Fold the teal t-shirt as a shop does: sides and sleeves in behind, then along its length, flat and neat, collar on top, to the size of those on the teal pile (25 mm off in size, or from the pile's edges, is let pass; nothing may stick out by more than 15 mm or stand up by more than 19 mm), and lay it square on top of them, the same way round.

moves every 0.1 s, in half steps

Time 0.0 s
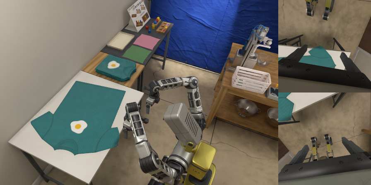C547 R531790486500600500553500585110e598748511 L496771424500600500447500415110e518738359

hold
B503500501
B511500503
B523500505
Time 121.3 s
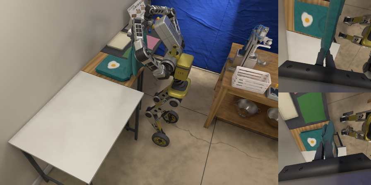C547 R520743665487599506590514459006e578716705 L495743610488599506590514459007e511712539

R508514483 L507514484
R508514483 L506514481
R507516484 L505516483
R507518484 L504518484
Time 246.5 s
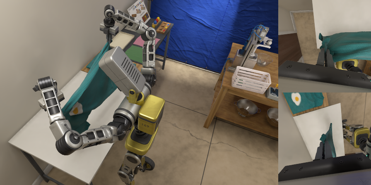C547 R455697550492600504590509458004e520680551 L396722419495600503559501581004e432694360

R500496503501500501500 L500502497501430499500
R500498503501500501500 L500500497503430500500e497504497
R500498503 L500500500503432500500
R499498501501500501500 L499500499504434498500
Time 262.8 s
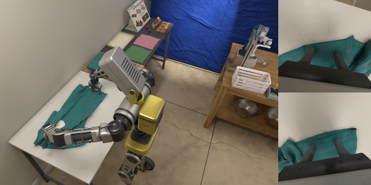C547 R415846571500600500591500458062e474752559 L360846439499600501409499542062e402750397

L500504500
R501506499499500499490 L500504500499500499490
R501506499500500500490 L500504500499500499490
R501504499500500500500
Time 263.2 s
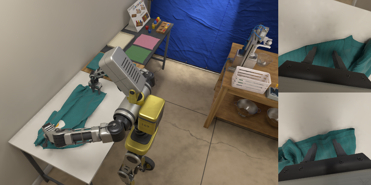C547 R415846571500600500591500458052e474753559 L360846439500600500409500542052e402750398

hold
hold
R501506499499500499494 L501504499500500500493
hold
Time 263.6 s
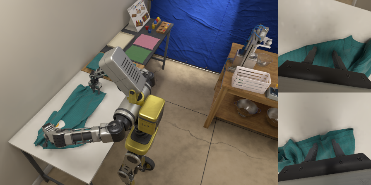C547 R415846571500600500591500458046e474753559 L360846439500600500409499542045e402750397

hold
hold
R501504499500500500492 L500504500500500500493
hold
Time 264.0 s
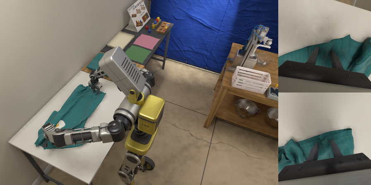C547 R415846571500600500591500458038e474753559 L360846439499600500409499542038e402750397

R501506501
hold
R503504500501500499493 L500504500500500500493
hold
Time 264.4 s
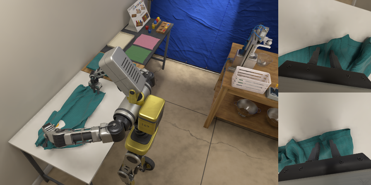C547 R415846571500600500591500458032e474752559 L360846439499600500409499542032e402750397

hold
R500506500
R500506500499500499493 L501504499499500499493
hold
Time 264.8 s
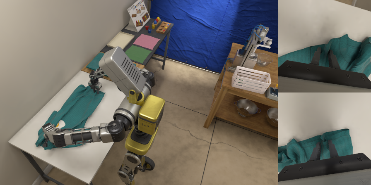C547 R414846571500600500591500458025e474753559 L360846439500600500409500542025e402750397

hold
hold
R503506500500500500493 L500504500500500500492
hold
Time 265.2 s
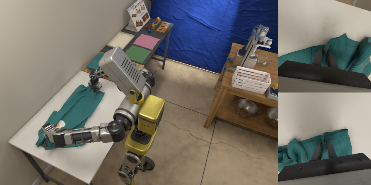C547 R414846571500600500591500458018e474753559 L360846439499600500409499542017e402750397

hold
L501504499
R503506500500500500492 L501504499500500500493
hold
hold
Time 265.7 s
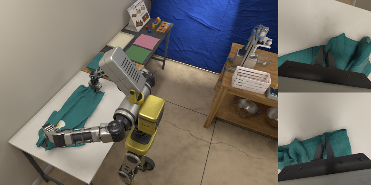C547 R414846571499600500591501458011e474752560 L360846439499600501409499542011e402750397

hold
R503506500500498497494 L501504499499500499494
R503506500500498497494 L501504499499500499494
hold
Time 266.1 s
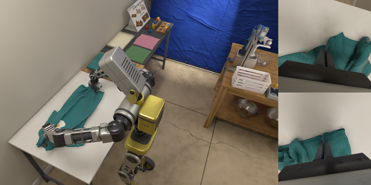C547 R414846571500600500591500458005e474753559 L360846439499600500409499542005e402750397

hold
hold
R503506500500500500490 L501504499500500500490
hold
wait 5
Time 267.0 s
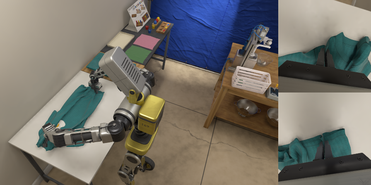C547 R414846571500600500591500458004e474752559 L360846439499600500409499542004e402750397

R503498500 L500496500
R503490500 L499490499
R501484501 L497482500
R501480501 L497478500
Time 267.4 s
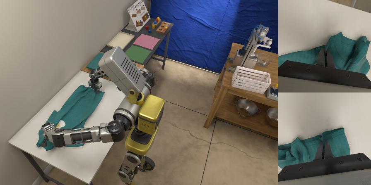C547 R415844571500600500591500459004e475751560 L359843439499600500409499542004e402749396

R503476500 L497476500
R504474501 L499476499
R503474500 L499474499
R503472500 L499472499
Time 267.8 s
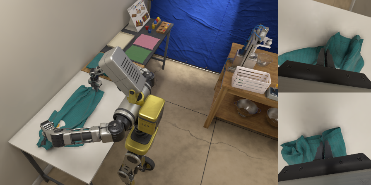C547 R415838571500600500591500458004e477747562 L359838439499600500409499542004e402745395

R506468500 L499470499
R506466500 L499466499
R506464500 L500462497
R506462497 L501460499
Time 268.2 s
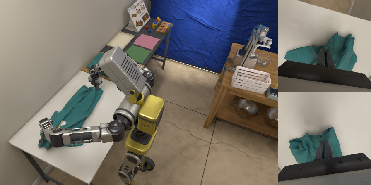C547 R416831571500600500591500458004e479742565 L359830439499600500409499542004e402741392

R506458497 L503458497
R510454498 L503456497
R510452498 L503452497
R510450498e514464508 L505450494
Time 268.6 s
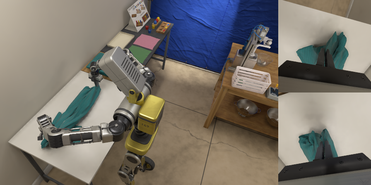C547 R418821571500600500591500458004e483736568 L360821438499600500409499542004e402735389

R510446495 L505446494e505462486
R513444495 L508446494e505464486
R513444495 L508442494
R513442495 L508442494
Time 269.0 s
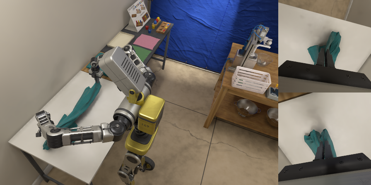C547 R421809570500600500591500458004e487728569 L361809437499600500409499542004e403728385

R514440494 L508440494
R515438495 L511438494
R517436494 L511436494
R515436492 L511436494
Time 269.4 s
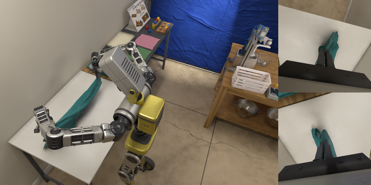C547 R424796568500600500591500458004e493722571 L363795436499600500409499542004e406722380

R517436491 L512436493
R518436492 L514436491
R521432492 L517434491
R521432492 L518432490
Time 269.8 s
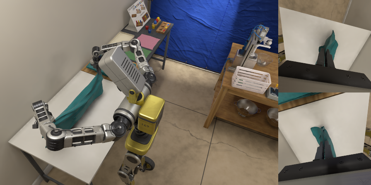C547 R428781567500600500591500458004e499717572 L367782434499600500409499542004e408717376

R522430491500500500500e525472499 L519430488500500500500
R522430491e527470498 L522430488
R524430489501500501500e530472498 L524430487501500501500
R524432489 L524432487
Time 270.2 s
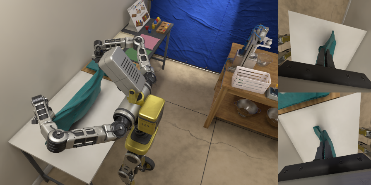C547 R433767564499600501591502458004e505711571 L371767431498600501409498542004e412712371

R525432488501500501500 L525434488500500503500e522472482
R524434489 L525434488
R525436488500500503500 L525434488500500503500
R525438488 L524438487501500501500
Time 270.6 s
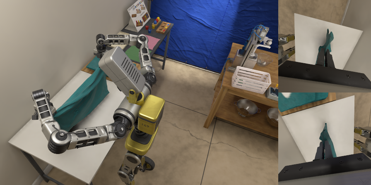C547 R438753562497600501591503458004e510708571 L377753429496600502409496542004e417706368

R524440489501500501500 L524442487501500501500
R524442489501500501500 L525444488501500501500
R524446489503500503500e521480492 L524446489500500503500
R524448489 L524448489500500503500
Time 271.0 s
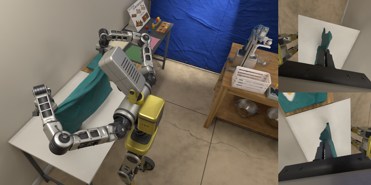C547 R443741560495600503591506458004e514704570 L382741426494600503409494542004e420704365

R524450489500500503500 L524450489502500504500
R522452491502500504500 L521452489502500504500
R522456491502500504500 L521454489502500504500
R521456489502500504500 L521456489502500504500
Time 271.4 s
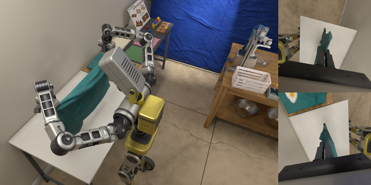C547 R448731557492600503591509458004e518702569 L386731424491600504410490542004e423701362

R521458489502500504500 L521460489502500504500
R521460489503500506500 L521462489502500504500
R520464491503500506500 L521462492503500506500e517486491
R520464491 L521464492
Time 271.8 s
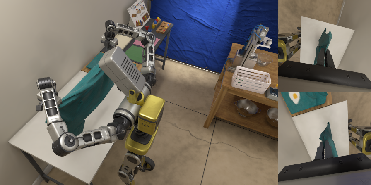C547 R452722555488599505590513459004e521700568 L391722422488599506410486542004e426699361

R520466491503500503500 L520466491502500504500
R518468492503500506500 L517470491503500506500
R517472494503500506500 L517472491503500506500
R517472494502500504500e515490492 L517472491502500504500
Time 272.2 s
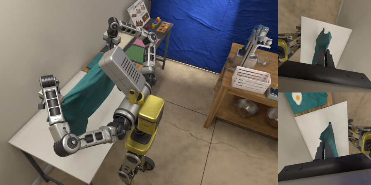C547 R456716554485599507590517459004e524699567 L395716420484598508411483542004e429698359

R515476492502500504500 L515474492502500504500
R515476492502500504500 L514476494502500504500
R514478494503500503500 L514478494502500504500
R513480495502500504500 L514482494502500504500
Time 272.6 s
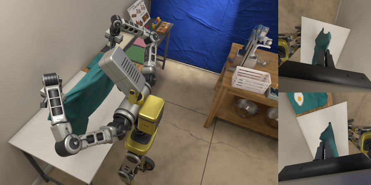C547 R459711552482598508589520459004e526697566 L398711419481598509411479541004e431697358

L507488496
hold
R500500500
hold
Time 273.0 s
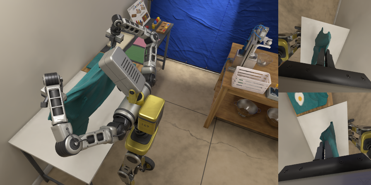C547 R460710552481598508589520459004e527697566 L398710418481598509411479541004e431696358

hold
hold
hold
hold
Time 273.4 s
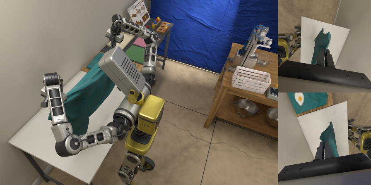C547 R460710552481598508589520459004e527697566 L398710418481598509411479541004e431696358

hold
hold
hold
hold
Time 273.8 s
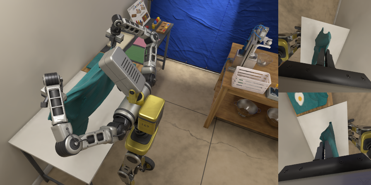C547 R460710552481598508589520459004e527697566 L398710418481598509411479541004e431696358

hold
hold
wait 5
B495500500
B485500500
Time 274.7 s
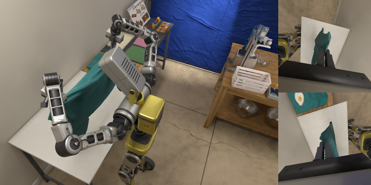C547 R460710552482598508589520459004e527697566 L398710418481598509411479541004e432696357

L504498498 B471500499
B458500499
B448500499
B441500499
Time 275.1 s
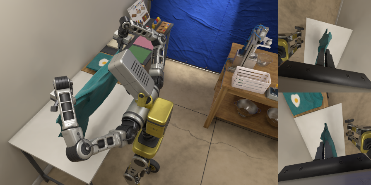C547 R475710545482598508589520459004e542697559 L413710412481598509411479541004e446696351

L501500499 B437500498
B437500498
B440500499
B446500499
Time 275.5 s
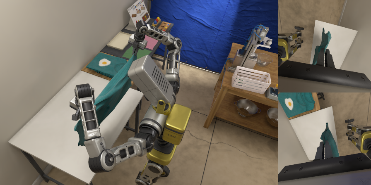C547 R500710534481598509589521459004e567697548 L438710401481598509412479542004e470697340

B454500499
B466500499
B479500500
hold
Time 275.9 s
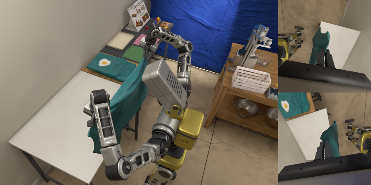C547 R515710528481598509589521458004e581697541 L453710394481598509412478542004e484697334

hold
hold
hold
hold
